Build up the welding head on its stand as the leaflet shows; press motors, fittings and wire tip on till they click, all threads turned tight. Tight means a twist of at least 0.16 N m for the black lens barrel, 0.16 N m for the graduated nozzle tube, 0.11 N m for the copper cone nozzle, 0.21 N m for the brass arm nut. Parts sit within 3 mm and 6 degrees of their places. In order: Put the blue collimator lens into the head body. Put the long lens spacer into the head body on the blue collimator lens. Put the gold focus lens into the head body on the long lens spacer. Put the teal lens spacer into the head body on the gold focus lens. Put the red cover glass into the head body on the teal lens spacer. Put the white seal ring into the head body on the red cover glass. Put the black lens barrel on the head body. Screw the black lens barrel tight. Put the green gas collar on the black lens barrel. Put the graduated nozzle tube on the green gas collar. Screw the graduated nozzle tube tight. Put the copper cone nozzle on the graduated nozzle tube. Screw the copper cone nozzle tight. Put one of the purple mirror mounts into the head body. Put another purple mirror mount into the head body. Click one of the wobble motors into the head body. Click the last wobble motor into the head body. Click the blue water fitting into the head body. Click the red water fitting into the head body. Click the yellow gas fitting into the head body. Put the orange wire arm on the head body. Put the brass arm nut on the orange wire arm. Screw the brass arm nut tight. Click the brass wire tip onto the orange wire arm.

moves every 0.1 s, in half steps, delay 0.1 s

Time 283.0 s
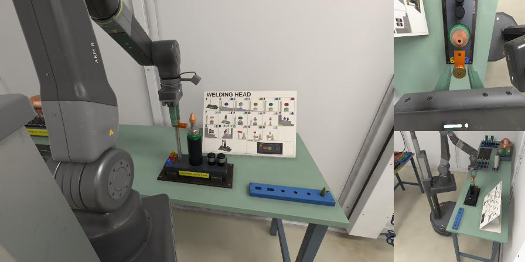C527 R481570402500600500497500400035e453452337

R498498500500392500500
R498498498500392500500
R500500498500390500500
R500500498500390500500
R500500500500392498500
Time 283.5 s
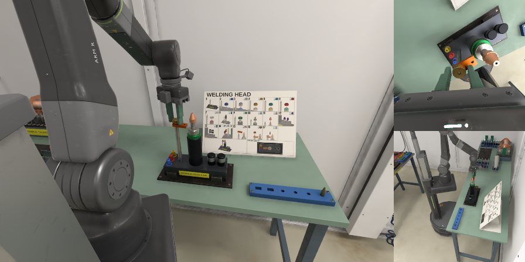C527 R481570402500600500585500448035e453452337

R500500500500392498500
R500500498500392500500
R500498498500390500500
R498498498500390500500
R498500500500392500500
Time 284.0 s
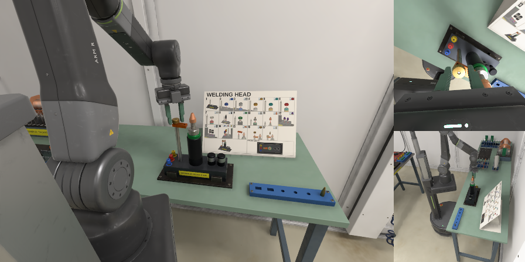C527 R481570402500600500588500548035e453452337

R500500500500392500500
R500500498500394500500
R500500498500410500500
R500498498500432498500
R500498500500456498500
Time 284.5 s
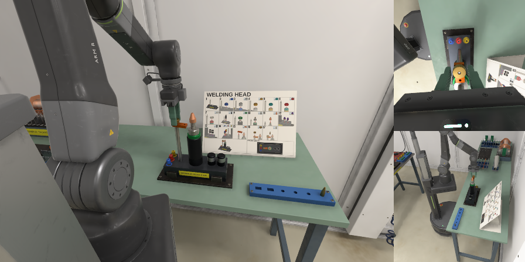C527 R481570402500600500514500599035e453452337

R498500500500476500481
R500500498500490500500
R500500498
hold
hold
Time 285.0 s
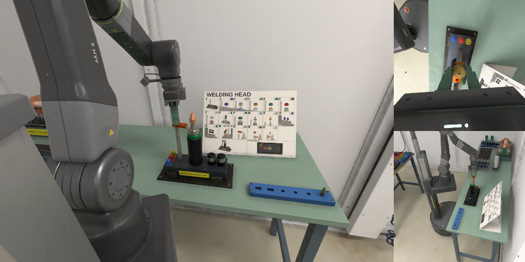C527 R481570402500600500497500600027e453452337

hold
R498500500502504500500
R498500500500524500500
R498500500500548500500
R498500500502578500500
R500500500502600500500
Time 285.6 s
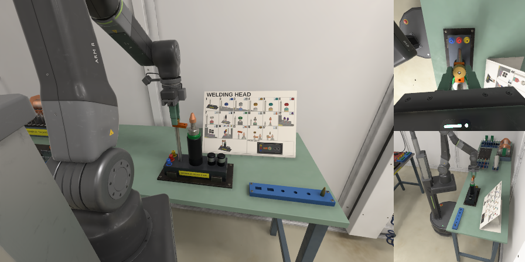C527 R481570402500600500523500597027e453452337

R500500500502608500500
R500500500502608500500
R500500500502608500500
R500500500502608500500
R500500500500610500500
